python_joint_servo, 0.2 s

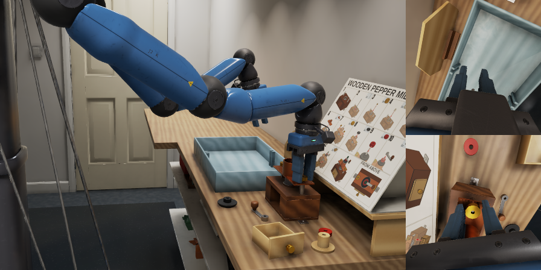R joints -20 51 44 0 -95 -94, 662 -2 124, -2 0 -100, -91 -41 2, 33. L joints 18 35 86 9 -106 -91, 648 363 202, 29 -7 -96, -93 -24 -26, 25. Torso joints 774. Base. Camera 192 -1075 505, 17 96 -23, 99 -17 2
right.servo_j([-0.350, 0.885, 0.761, 0.004, -1.662, -1.642])
right.gripper.move(0.033)
left.servo_j([0.315, 0.608, 1.497, 0.165, -1.844, -1.590])
left.gripper.move(0.025)
torso.move(0.774)
base.move(0.000, 0.000, 0.000)

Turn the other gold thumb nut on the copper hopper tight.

right.servo_j([-0.351, 0.877, 0.774, 0.003, -1.662, -2.112])
